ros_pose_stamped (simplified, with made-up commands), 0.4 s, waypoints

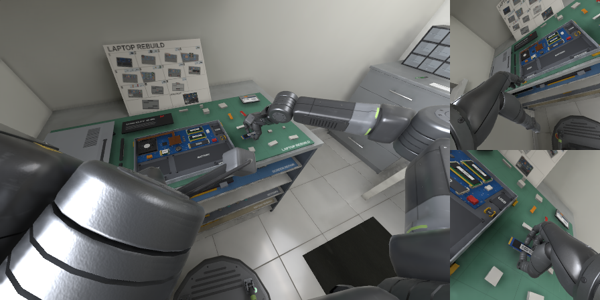R 581 -230 17, 0 0 -100, 97 24 0, 7, tips 18 30 107, 18 62 108, 7 43 66, -10 40 59, -21 40 53. L 259 61 171, 0 0 -100, -90 -43 0, 96, tips 15 12 123, 21 -106 124, 4 -106 125, -13 -107 122, -28 -104 102. Base. Head -11 41. Camera 135 -18 457, 65 -15 -75, -20 -98 2
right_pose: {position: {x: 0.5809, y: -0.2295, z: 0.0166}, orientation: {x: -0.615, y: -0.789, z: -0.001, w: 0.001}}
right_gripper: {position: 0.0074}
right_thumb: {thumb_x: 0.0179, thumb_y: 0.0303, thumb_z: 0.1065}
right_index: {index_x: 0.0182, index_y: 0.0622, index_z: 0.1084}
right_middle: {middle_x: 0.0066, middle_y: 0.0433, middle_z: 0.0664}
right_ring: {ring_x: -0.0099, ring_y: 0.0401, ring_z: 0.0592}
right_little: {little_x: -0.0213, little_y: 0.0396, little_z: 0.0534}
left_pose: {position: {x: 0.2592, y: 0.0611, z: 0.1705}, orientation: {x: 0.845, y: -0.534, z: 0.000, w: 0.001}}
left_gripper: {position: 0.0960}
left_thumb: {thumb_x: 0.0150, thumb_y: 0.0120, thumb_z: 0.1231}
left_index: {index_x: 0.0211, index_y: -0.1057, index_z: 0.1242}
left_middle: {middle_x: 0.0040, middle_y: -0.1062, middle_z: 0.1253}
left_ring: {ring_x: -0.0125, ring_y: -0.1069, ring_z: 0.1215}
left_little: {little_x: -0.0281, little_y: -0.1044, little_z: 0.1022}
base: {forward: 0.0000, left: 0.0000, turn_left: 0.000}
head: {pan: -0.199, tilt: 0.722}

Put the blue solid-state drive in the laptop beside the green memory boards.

right_pose: {position: {x: 0.5760, y: -0.1625, z: 0.0463}, orientation: {x: -0.625, y: -0.781, z: 0.000, w: 0.001}}
right_gripper: {position: 0.0000}
right_thumb: {thumb_x: 0.0181, thumb_y: 0.0328, thumb_z: 0.1055}
right_index: {index_x: 0.0189, index_y: 0.0581, index_z: 0.1062}
right_middle: {middle_x: 0.0066, middle_y: 0.0443, middle_z: 0.0640}
right_ring: {ring_x: -0.0099, ring_y: 0.0413, ring_z: 0.0580}
right_little: {little_x: -0.0211, little_y: 0.0405, little_z: 0.0524}
left_pose: {position: {x: 0.2588, y: 0.0613, z: 0.1707}, orientation: {x: 0.845, y: -0.534, z: 0.000, w: 0.002}}
base: {forward: 0.0002, left: 0.0001, turn_left: 0.000}
